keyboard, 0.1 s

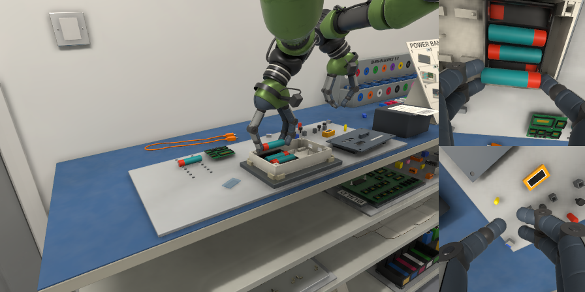R 367 203 842, 0 100 0, -100 0 -2, 12, tips 0 -15 145, 12 14 146, -12 14 146. L 115 238 622, 1 100 0, -88 1 -47, 59, tips 0 38 145, 12 -38 146, -12 -38 147. Base. Camera 308, -3 36 93, 100 7 0

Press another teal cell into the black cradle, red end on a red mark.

L> f5 x15
